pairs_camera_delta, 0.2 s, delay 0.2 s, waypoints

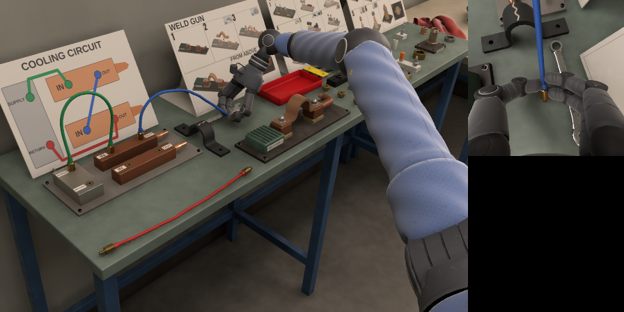R -22 -122 1658, -50 84 20, -48 -47 74, 6, tips 0 -19 159, 15 6 160, -15 15 160. Base. Camera 856, 5 -83 -56

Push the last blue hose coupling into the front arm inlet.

position x=-2 y=-23 z=-20 rotation rx=+0.1 ry=+0.2 rz=-0.3 grip=-6 thumb thumb_x=+0 thumb_y=+9 thumb_z=-5 index index_x=+0 index_y=-6 index_z=-3 middle middle_x=+0 middle_y=-7 middle_z=-3 | base forward=+0 left=+0 turn_left=+0.0
